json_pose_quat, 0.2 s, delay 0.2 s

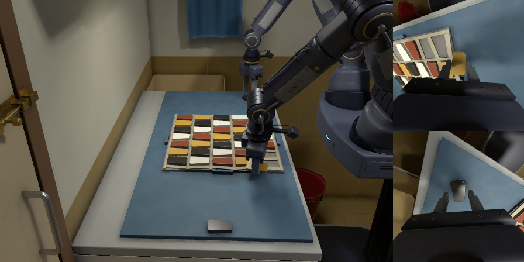R 394 -366 47, 0 0 -100, -52 86 0, 48. L 414 210 57, -5 -29 -96, 27 92 -29, 35. Base. Camera 533 1101 650, 5 -88 -48, -100 -5 -2
{"right": {"position": [0.394, -0.366, 0.047], "rotation": [0.001, 0.269, -0.963, 0.000], "gripper": 0.048}, "left": {"position": [0.414, 0.210, 0.057], "rotation": [0.005, -0.138, -0.979, 0.148], "gripper": 0.035}, "base": [0.000, 0.000, 0.000]}

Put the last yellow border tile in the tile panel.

{"right": {"position": [0.394, -0.366, 0.046]}, "left": {"position": [0.387, 0.138, 0.069], "rotation": [-0.001, -0.044, -0.998, 0.048], "gripper": 0.025}}
